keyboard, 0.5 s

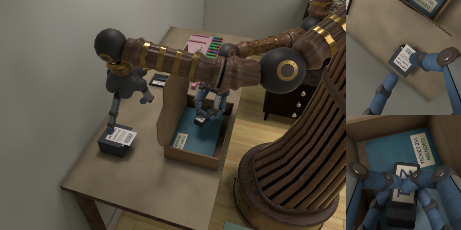R 124 857 849, -35 77 -54, -30 46 84, 29, tips 0 -17 168, 8 -2 162, 12 31 175, -29 -10 174. L -136 625 712, 8 93 37, 87 12 -48, 34, tips 0 27 179, 146 0 158, 0 -27 178, -146 0 157. Base. Camera 1776, -1 71 71, 100 1 0

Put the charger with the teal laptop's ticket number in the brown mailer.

R> a15 f45 s23 e1 x15 L> a1 w1
